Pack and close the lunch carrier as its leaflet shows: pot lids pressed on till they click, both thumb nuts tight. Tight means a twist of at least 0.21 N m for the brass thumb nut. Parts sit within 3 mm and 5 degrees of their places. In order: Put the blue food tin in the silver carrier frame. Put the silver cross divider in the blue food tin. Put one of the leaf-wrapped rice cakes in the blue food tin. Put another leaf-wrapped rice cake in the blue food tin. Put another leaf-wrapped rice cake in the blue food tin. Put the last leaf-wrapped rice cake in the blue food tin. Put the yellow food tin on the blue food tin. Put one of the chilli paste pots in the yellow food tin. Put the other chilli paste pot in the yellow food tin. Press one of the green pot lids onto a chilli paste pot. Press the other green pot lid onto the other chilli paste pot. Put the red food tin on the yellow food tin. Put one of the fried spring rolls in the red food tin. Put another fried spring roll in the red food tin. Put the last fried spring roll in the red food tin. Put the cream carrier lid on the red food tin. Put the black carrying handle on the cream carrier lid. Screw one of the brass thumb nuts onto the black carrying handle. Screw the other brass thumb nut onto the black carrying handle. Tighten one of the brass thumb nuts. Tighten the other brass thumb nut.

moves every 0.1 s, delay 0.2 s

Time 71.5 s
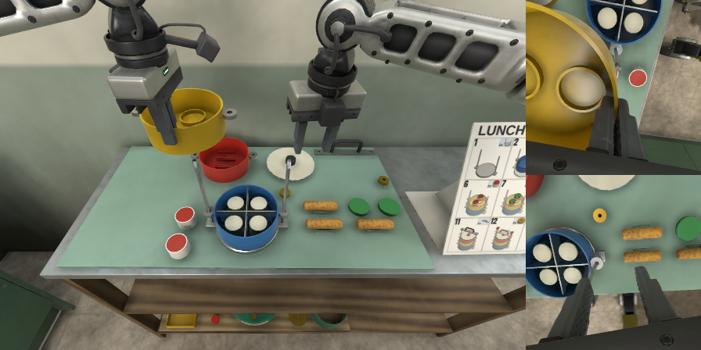C547 R529576336496600504600504503045e590526296 L466559323500600500495500400003e401514291 E500546

R544528500498519499500 L545500470500497499500
R544528500499519499500 L540501473501497499500e527490511
R544528500499518499500 L532501479501498500500
R544528499499518500500 L521500487
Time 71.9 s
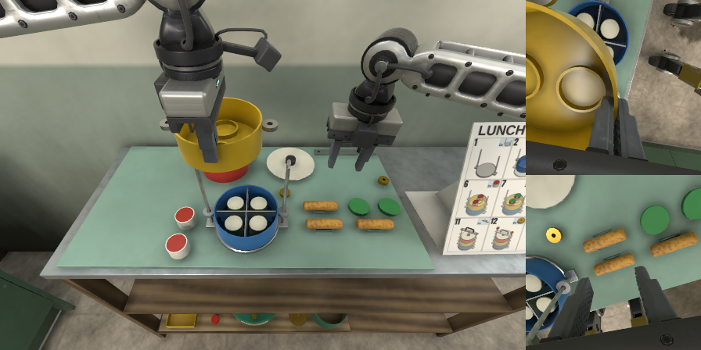C547 R545587336498600503598503479045e602532288 L482559312500600500498500400003e412511297 E500546

R544528500499519500500 L509500495
R543527500499519499500
R543527500499518499500 L499500500
R539525500499516499500
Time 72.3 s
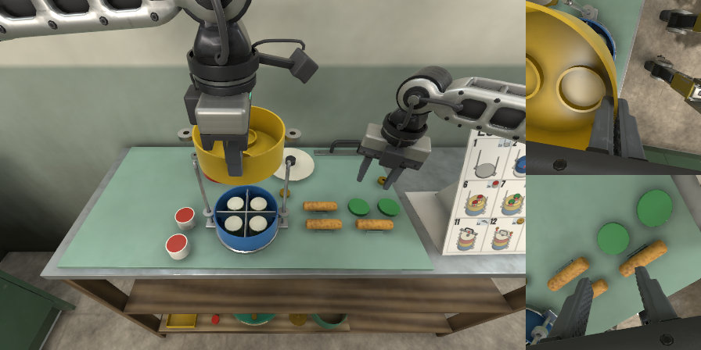C547 R565599336499600501588502452045e610536279 L488559309500600500499500400003e417510299 E500546

R532520500499514499500
R521513500500509499500
hold
R502501500
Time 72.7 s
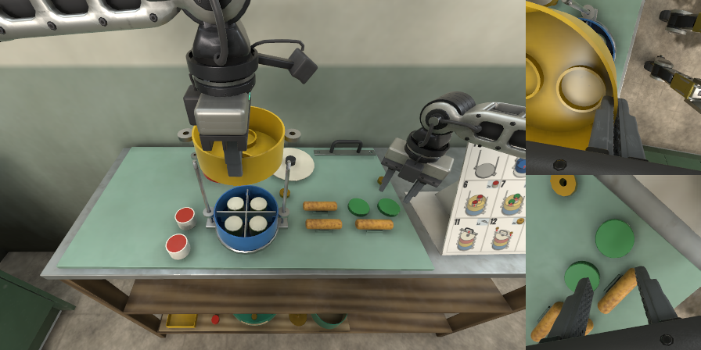C547 R579608336500600500576500435045e613539274 L488560309500600500499500400003e417510299 E500546

hold
hold
L501511500
L501523500501499500500
L500529501
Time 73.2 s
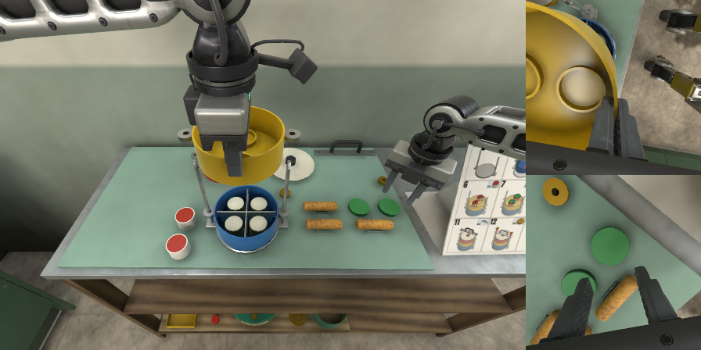C547 R579608336500600501576500435045e613539274 L488561309500600500499500400003e417511299 E500546

L500527501
L500520500501500499500
L500512500
L500509500
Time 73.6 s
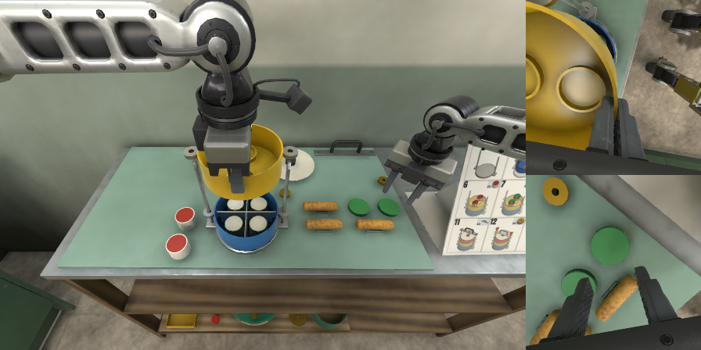C547 R579608336500600501576500435045e613539274 L488572309500600500500500400003e416516300 E500546

L500508500
L500504500
hold
hold
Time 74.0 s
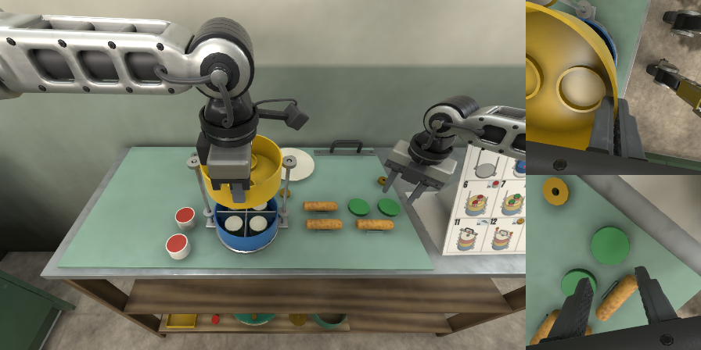C547 R579608336500600501576500435045e613539274 L488576309500600501500501400003e416518300 E500546

L500515500
L500531500
L500542500
L500543500
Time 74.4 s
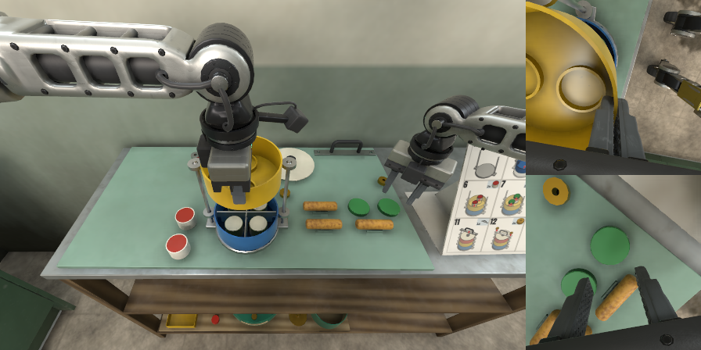C547 R579608336500600501576500435045e613539274 L488583309500600501500501400003e416521301 E500546

L500536499
L500526500e502510501
L500518500
L500511500
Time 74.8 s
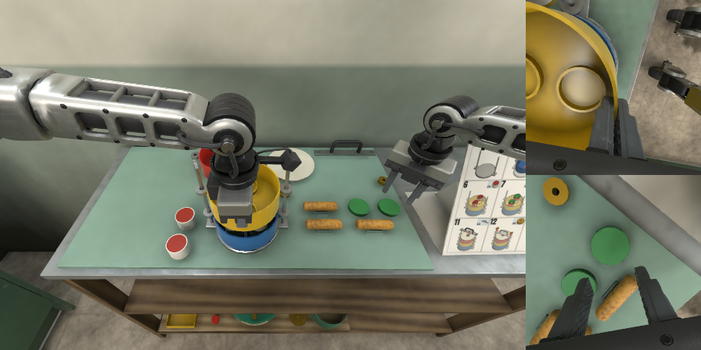C547 R579608336500600501576500435045e613539274 L488598309500600501499501400003e417529302 E500546

L500505500
hold
L500500500
hold
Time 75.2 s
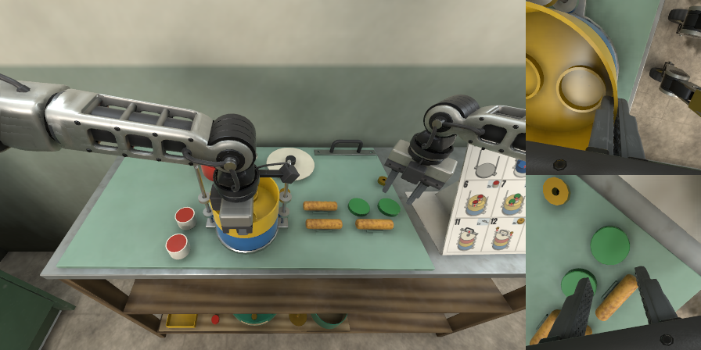C547 R579608336500600501576500435045e613539274 L488602309500600501500501400003e418531302 E500546

L500500500500500500540
L500500500500500500540
L500500500500500500540
L500500500500500500526
hold
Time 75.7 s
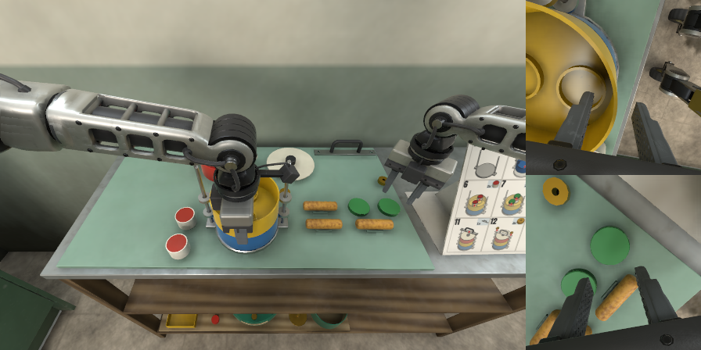C547 R579608336500600501576500435045e613539274 L488602309500600501500501400066e418531302 E500546

hold
L500498500
L500485500
L499471500500499500500
L494464500500496500500
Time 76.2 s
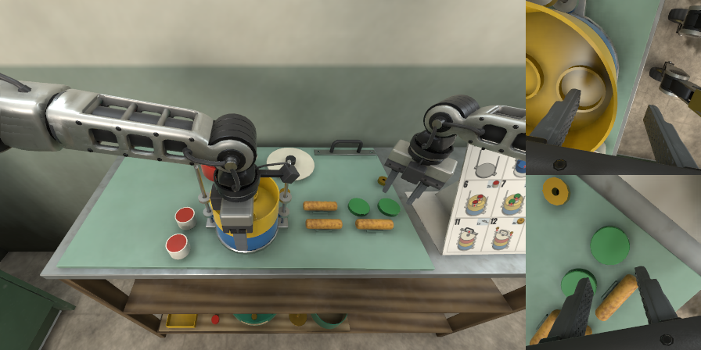C547 R579608336500600501576500435045e613539274 L488601309500600500500500400068e418529302 E500546

L488465499500491500500
L481478498500486500500
L476493498500482500500
L473503498499481500500
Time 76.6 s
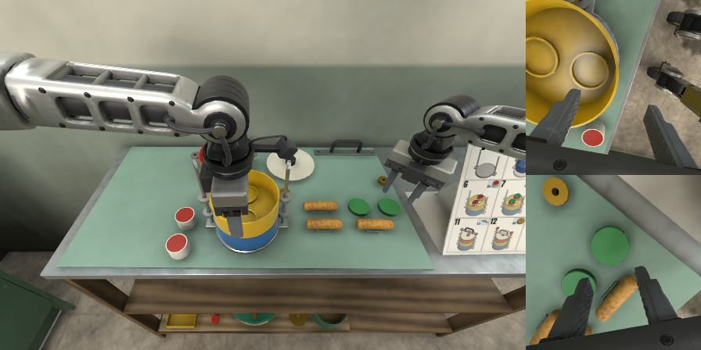C547 R579608336500600501576500435045e613539274 L483586309500600501512501401068e412523299 E500546

L473506499499481500500
L474508498500481500500
L474509498500480500500
L473511498500480501500e479502485
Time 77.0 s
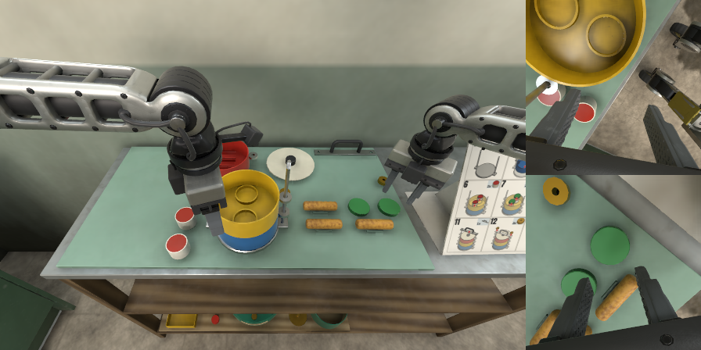C547 R579608336500600501576500435045e613539274 L473587308501600500537500407068e401524293 E500546

L473511498500481501500e479502484
L474511498500481500500e480504483
L474512498499481500500
L474515498499481500500
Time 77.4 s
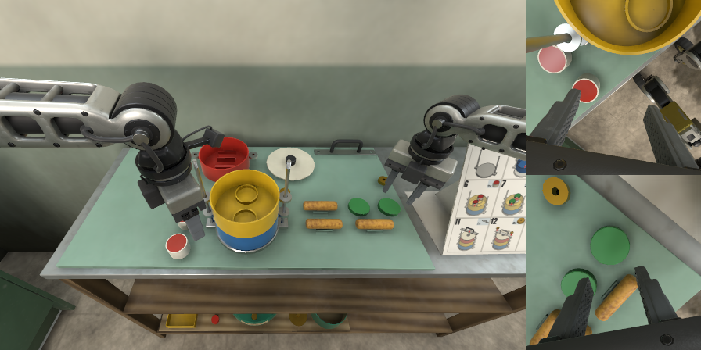C547 R579608336500600501576500435045e613539274 L461592307500600501562501422068e392525286 E500546

L475519498500481500500
L478523498500484500500
L483524499500488500500
L491515500
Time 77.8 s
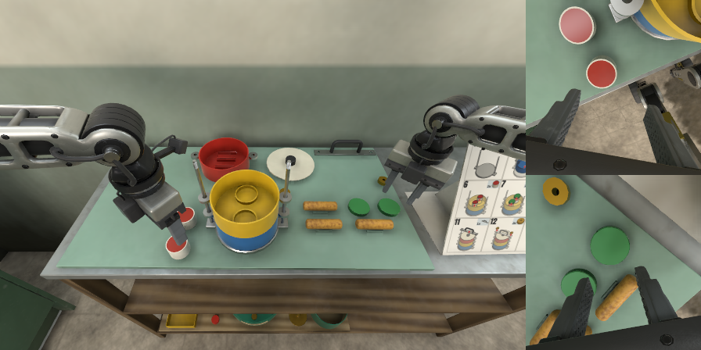C547 R579608336500600501576500435045e613539274 L450599306500600500582500443068e384529279 E500546

L498505500500498501500
L500500500
hold
L501499501
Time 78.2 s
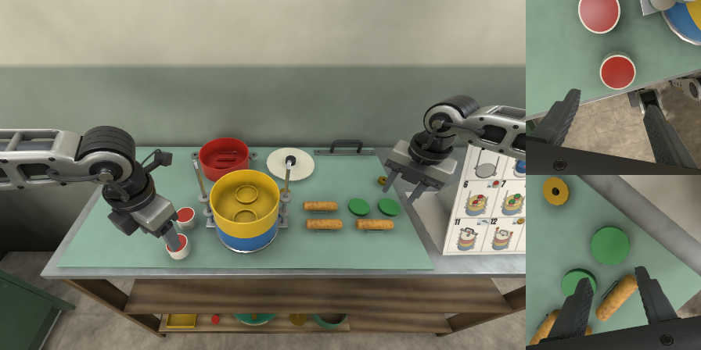C547 R579608336500600501576500435045e613539274 L447604306500600500587500450068e384531278 E500546

L504497506
L507498512
L507513511
L504529506
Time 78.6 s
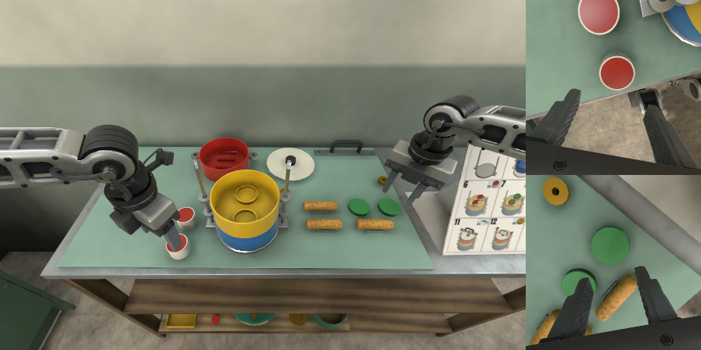C547 R579608336500600501576500435045e613539274 L449604309499600500586500450068e385531280 E500546

L501535502
L500532501e504510504
L501525500
L501517500
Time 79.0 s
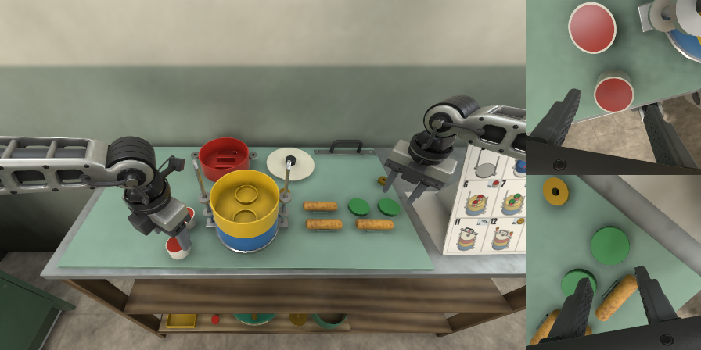C547 R579608336500600501576500435045e613539274 L450615310499600499586500450068e389537283 E500546

L500509500
hold
L500500500
hold
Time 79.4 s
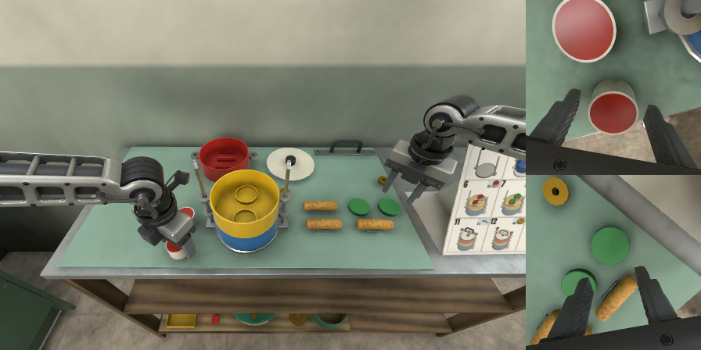C547 R579608336500600501576500435045e613539274 L450622310500600500586500450068e389538283 E500546

L500500500500500499476
hold
hold
hold
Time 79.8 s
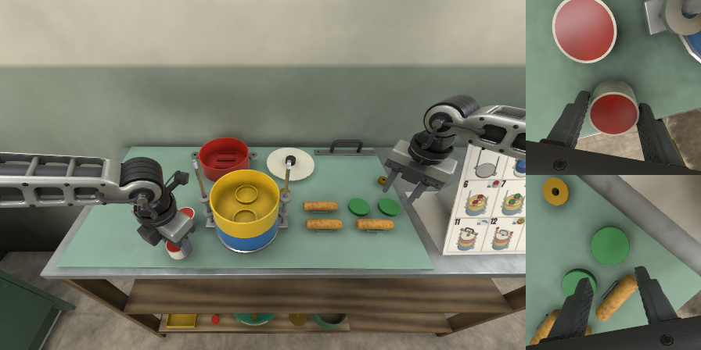C547 R579608336500600501576500435045e613539274 L450622310500600500586499450046e389538283 E500546

L500498500
L500486500500500500497
L500472500
L501460500
L504453500500499501500
